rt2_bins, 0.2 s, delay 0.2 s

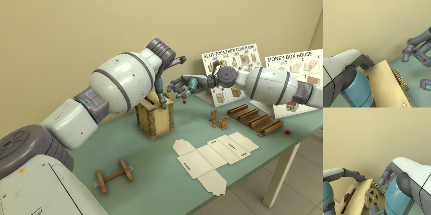R 894 -47 149, -12 92 -38, 99 13 -1, 37, tips 22 19 142, 23 97 144, 9 55 93. L 883 57 148, 1 -2 -100, -98 -21 0, 119, tips 21 26 145, 30 -137 149, 6 -136 151. Base. Camera 209 265 517, 81 -30 -51, -37 -93 -6

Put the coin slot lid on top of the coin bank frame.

0 128 128 128 128 128 128 177 128 128 128 128 128 128 128 128 128 128 128 128 128 128 128 0 128 128 128 128 128 128 128 128 128 128 128 128
